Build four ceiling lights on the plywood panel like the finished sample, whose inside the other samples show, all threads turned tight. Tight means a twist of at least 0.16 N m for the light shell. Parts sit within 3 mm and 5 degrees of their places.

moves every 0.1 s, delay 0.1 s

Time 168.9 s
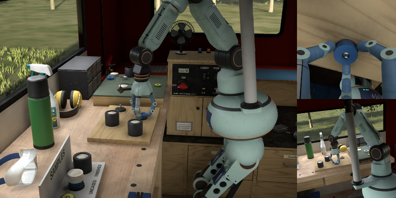C519 R493641609500600500529500596046t500469647i526515646m473515646e544517642

hold
R500497500
R500492500
R500484501t500501500i497499500m502499500
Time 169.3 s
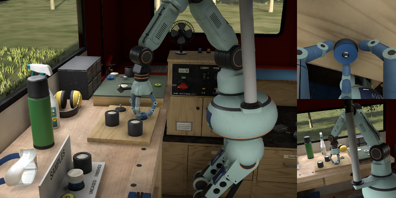C519 R493640609500600500529500596052t500466646i529517647m470517646e544517643

R500474502t500505499i493496498m507496498
R502467510t500501500i498499500m502499500
R505463522t500504500i495497499m505497499
R508466534t500499501i503502501m497502501
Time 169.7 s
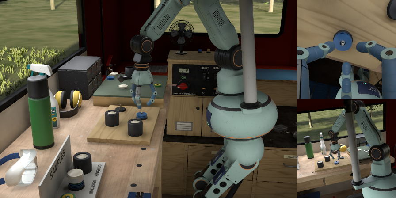C519 R493628612500600500529500596045t500468646i525515646m474515646e550512646

R510474543
R510482547m497502501
R511488549
R511493551501500499500
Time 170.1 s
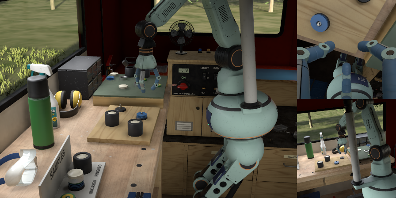C519 R498618631499600499529501596048t500468647i527516646m472516646e561504657

R511496553
R511498551
R512500552
R512501552
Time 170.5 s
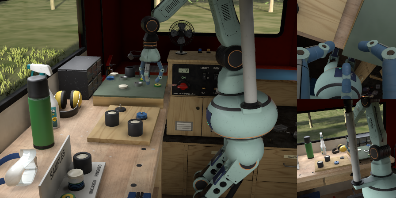C519 R503616653500600499529501596049t500468647i528516646m472516647e570501664

R511503552
R511505553
R511506552
R511510549
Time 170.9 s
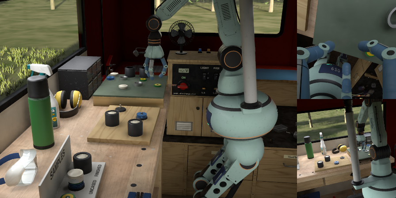C519 R508617676500600499529501596049t500468647i528516647m472516647e575500667

R510514544
R507517534
R504519520
R502516509
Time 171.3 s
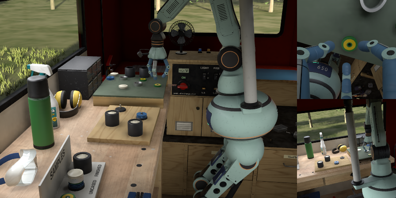C519 R512623693500600499529501596049t500468647i528516647m472516647e572501670

R500511503
R500506501500500500500
R500503500
hold
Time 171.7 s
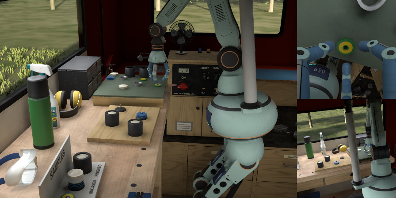C519 R513628694500600500529500596049t500468647i528516647m472516647e568502672

hold
hold
R500503500
R501507499
R501512499
